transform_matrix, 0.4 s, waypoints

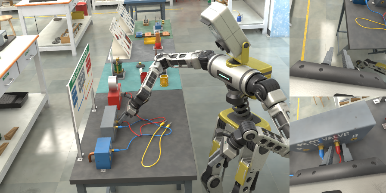R 535 -375 52, 58 -31 -75, -48 -88 0, 28. L 408 313 165, 49 -41 -77, -65 -76 -1, 28. Base. Camera 1141 1267 1088, -38 -81 -46, -89 45 -6
right matrix: 0.658 -0.477 0.583 0.535 -0.358 -0.879 -0.314 -0.375 0.662 -0.002 -0.749 0.052; gripper: 0.028
left matrix: 0.583 -0.648 0.491 0.408 -0.501 -0.762 -0.411 0.313 0.640 -0.007 -0.768 0.165; gripper: 0.028
base: 0.000 0.000 0.000

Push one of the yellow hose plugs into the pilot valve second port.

right matrix: 0.695 -0.382 0.610 0.505 -0.286 -0.924 -0.252 -0.360 0.660 0.001 -0.751 0.090
